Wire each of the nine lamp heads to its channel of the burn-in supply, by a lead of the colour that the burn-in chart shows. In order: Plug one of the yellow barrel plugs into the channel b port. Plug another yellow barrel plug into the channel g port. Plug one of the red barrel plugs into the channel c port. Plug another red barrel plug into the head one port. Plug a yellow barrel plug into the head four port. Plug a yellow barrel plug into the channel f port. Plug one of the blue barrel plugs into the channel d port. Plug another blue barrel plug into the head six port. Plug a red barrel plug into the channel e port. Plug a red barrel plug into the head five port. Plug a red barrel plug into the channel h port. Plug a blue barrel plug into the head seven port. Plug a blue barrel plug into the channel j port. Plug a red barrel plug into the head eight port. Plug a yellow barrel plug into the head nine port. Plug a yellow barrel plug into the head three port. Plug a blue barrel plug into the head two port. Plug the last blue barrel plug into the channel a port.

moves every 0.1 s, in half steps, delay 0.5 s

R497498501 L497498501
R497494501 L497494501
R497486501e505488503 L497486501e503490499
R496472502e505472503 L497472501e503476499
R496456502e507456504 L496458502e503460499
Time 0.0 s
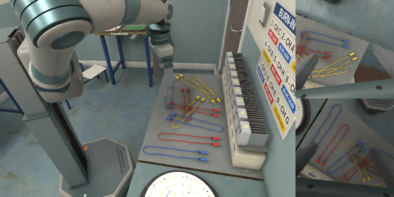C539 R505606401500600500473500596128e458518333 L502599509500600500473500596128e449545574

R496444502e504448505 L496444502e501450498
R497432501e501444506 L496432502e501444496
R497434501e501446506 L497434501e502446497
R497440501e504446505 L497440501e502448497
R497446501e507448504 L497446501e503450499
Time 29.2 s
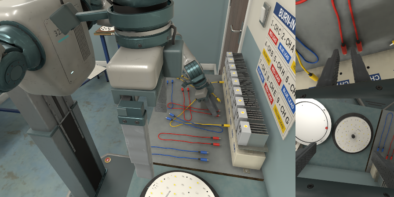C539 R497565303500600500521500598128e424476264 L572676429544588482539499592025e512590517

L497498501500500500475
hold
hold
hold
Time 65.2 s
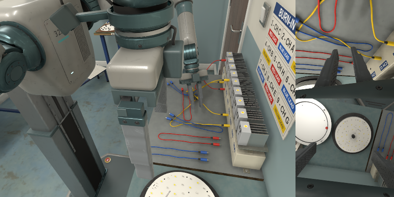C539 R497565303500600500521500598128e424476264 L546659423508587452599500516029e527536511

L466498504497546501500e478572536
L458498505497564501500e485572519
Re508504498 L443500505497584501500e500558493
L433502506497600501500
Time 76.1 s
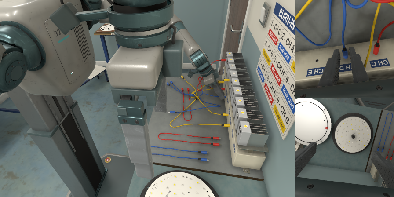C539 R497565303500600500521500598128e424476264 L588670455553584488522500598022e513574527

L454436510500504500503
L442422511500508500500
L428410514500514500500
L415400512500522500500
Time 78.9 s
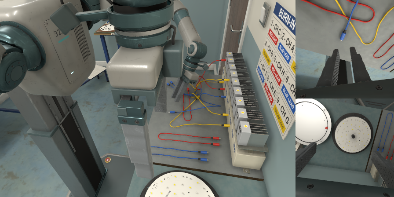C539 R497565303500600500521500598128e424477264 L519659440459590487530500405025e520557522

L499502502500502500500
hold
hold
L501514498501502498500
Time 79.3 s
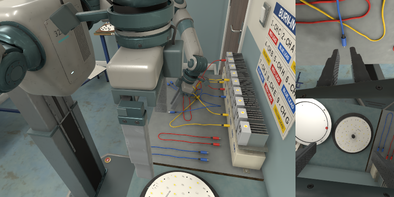C539 R497565303500600500521500598128e424476264 L517669440458591503493500400025e526563509

L503530499499504497500
L501540498
L500540500
L500532500
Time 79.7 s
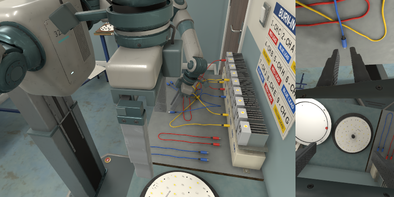C539 R497565303500600500521500598128e424477264 L517669440458591504491500400025e527563507

L500524500
L500514500
hold
hold
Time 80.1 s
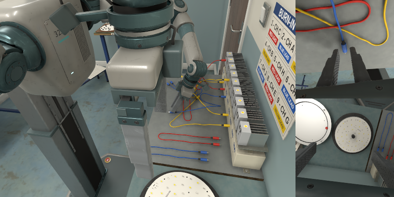C539 R497565303500600500521500598128e424477264 L517674439459591504489500401025e527566506

hold
L499498502501502498475
hold
hold
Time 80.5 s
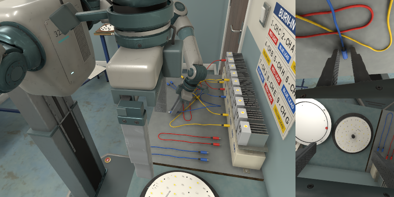C539 R497565303500600500521500598128e424477264 L518679439459591504490500401025e527569505

L497498501500500500500
hold
hold
hold
hold
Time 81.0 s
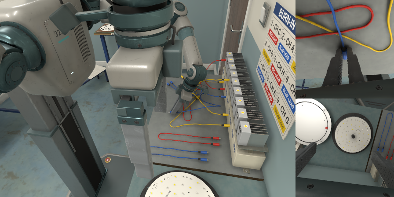C539 R497565303500600500521500598128e424477264 L518679439459591505489500401011e527569504

L498500503
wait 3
L497478501500488500500
L500454500500476500500
L507434497500462500500e489464541
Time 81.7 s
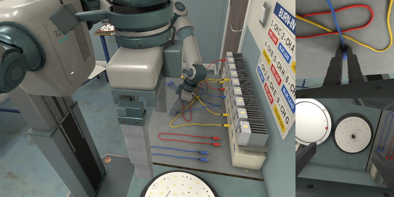C539 R497565303500600500521500598128e424477264 L517679439459591505489500401011e527569504

L516426494500450500500e485454550
L534416489500432500500e480456554
L548410482499416502500e475452563
L562408476499404502500e471456560
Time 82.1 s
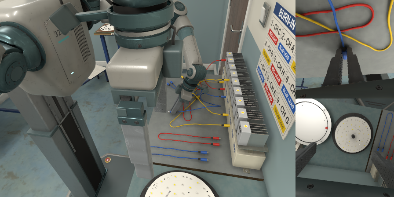C539 R497565303500600500521500598128e424477264 L517677439459591504492500400011e527569505

L571410473497398501500e471454558
L578420470500396500500
L583430469500394500500
L590444467500394500500
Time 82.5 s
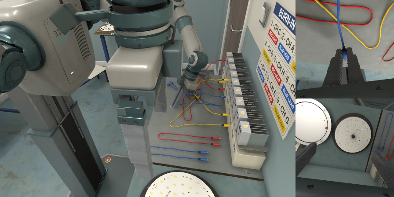C539 R497565303500600500521500598128e424476264 L521664438461591491524501403011e524562513

L596456466498394499500e496472509
L594468467498398499500
L588478470498400499500
L574484473500404500500
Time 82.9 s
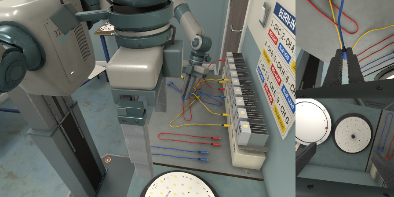C539 R497565303500600500521500598128e424477264 L534650434473591470575500434011e519554523

L562488476500408500500e507528486
L548490482500408500500e500558493
L538494487498404499500e495592489
L532496492499400497500e501584481
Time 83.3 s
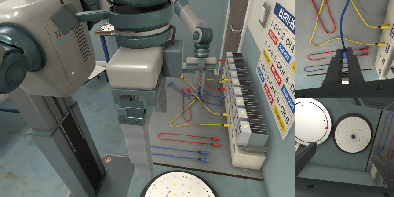C539 R497565303500600500521500598128e424477264 L550643428495591459599500490011e518549526

L527496496499396497500e512566465
L528498495499398497500
L542502492498410499500
L553506490500426500500
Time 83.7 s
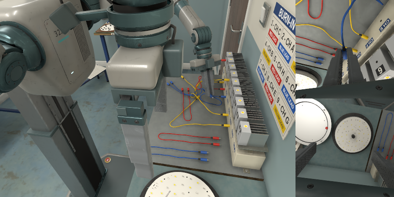C539 R497565303500600500521500598128e424476264 L561641424516592463590501543011e519551524

L556508489500446500500
L542508492500466500500
L522504496501482498500
hold
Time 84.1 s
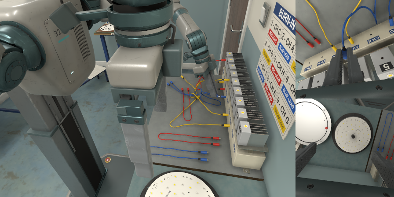C539 R497565303500600500521500598128e424476264 L566641423535591479551501586011e520564520

hold
L499498502
L499498502
hold
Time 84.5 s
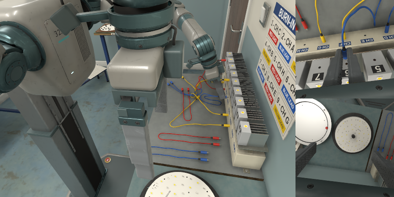C539 R498565303500600500521500598128e424476264 L575643421539592491522501598011e525568509

L506498499
L509498497
L515498496
L515498496
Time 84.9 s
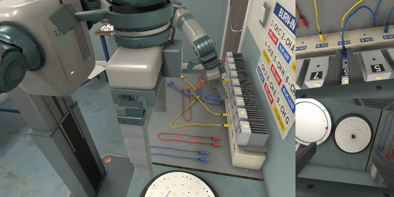C539 R497565303500600500521500598128e424476264 L575643421540591492520500598011e526568508

L515496496
L514496497
L517496497
L519496496
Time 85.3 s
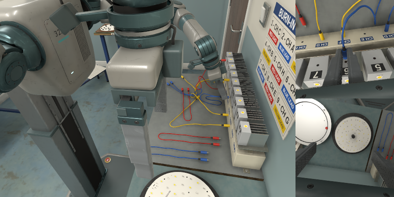C539 R497565303500600500521500598128e424476264 L576643421540591492520500598011e526568507

L521496497
L522496496
L521496497
hold
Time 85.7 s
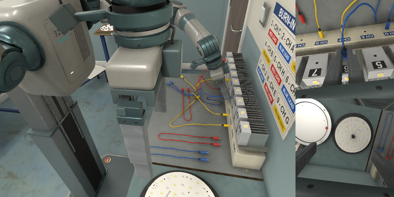C539 R497565303500600500521500598128e424476264 L578643420539592492521500598011e527568506

L507496500
L499498502497500493500
L496498502
L496498502
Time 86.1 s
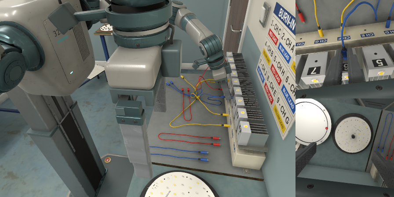C539 R497565303500600500521500598128e424476264 L580643420538592492521500598011e527568505

hold
hold
L497498501500500500511
hold
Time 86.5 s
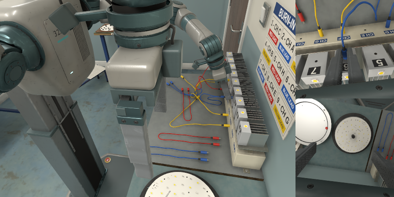C539 R497565303500600500521500598128e424476264 L580643420539592492521500598011e527568505

hold
hold
L493492503e502492501
L481474507e500480510
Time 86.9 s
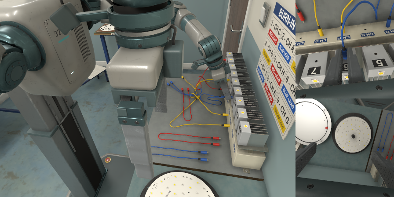C539 R497565303500600500521500598128e424476264 L580643420540591491521500598013e527569506

L469462518500494500500
L458466537498482499500
L453484562499464497503
L449508593499442497500
L445528617501424496500
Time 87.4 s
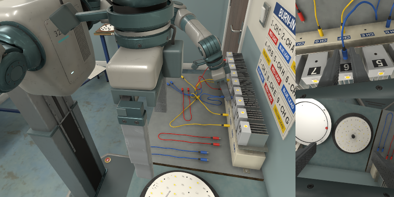C539 R497565303500600500521500598128e424476264 L579643420540591491521500598022e527568506

L443536635501414496500e466532543
L441536641503410495500e465530544
L440532643503408495500e465526541
L438534642505408496500e463528540
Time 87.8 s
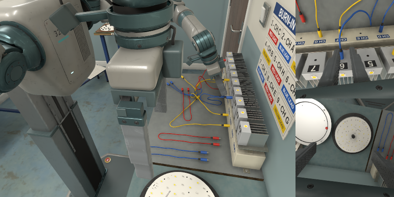C539 R497565303500600500521500598128e424476264 L574638425541591494512501599025e525566511

L438542642505408496500e460528541
L440554636504412498500e459530540
L442564629504416498500e458530537
L449570615504422498500
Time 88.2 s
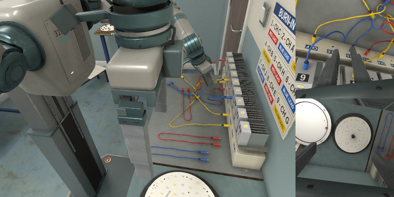C539 R497565303500600500521500598128e424477264 L564643446541590514465501594025e519571519

L458574590504430498500
L470570562503440499500
L482562534503452499500
L491548513502464501500
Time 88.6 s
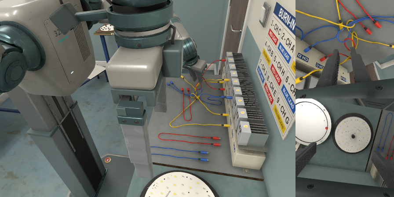C539 R497565303500600500521500598128e424476264 L554650470529589535422501563025e512575526

L495528504
hold
hold
hold
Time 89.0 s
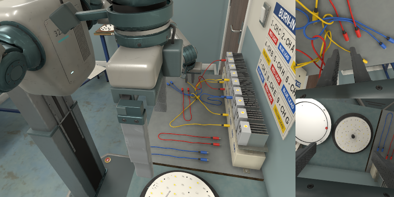C539 R497565303500600500521500598128e424477264 L547663487512588546403501524025e506581531

L501518506
L504538508498502499500
L503548507
L501542503e500514490
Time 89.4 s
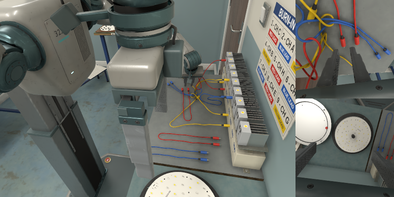C539 R498565303500600500521500598128e424477264 L546669488504587548400500508025e506585528

L498530496e505510486
L498518489
L498508489
hold
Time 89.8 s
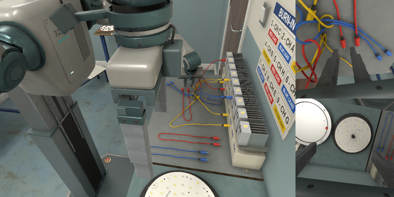C539 R497565303500600500521500598128e424477264 L546672489504588548400500509025e506586528

hold
L498498499500500500475
hold
hold
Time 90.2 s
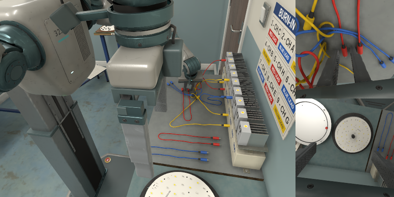C539 R497565303500600500521500598128e424476264 L546678489505588548400500509025e506588526

hold
hold
hold
L497476501500512500500
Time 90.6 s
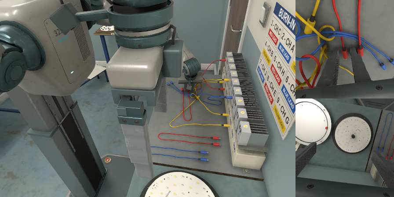C539 R497565303500600500521500598128e424476264 L546679488505588548400500509015e506589526

L499452502500524500500
L499428502500536500500
L500414500500548500500
L503392495500566500500
L505376486500582500500e484420556
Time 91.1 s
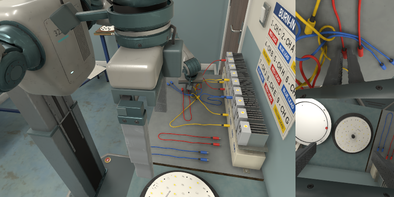C539 R497565303500600500521500598128e424476264 L546679488505588548400500509011e506589525

L515366467501594498500
L524370444503600499500
L537390414503598499500
L548418390503590499500
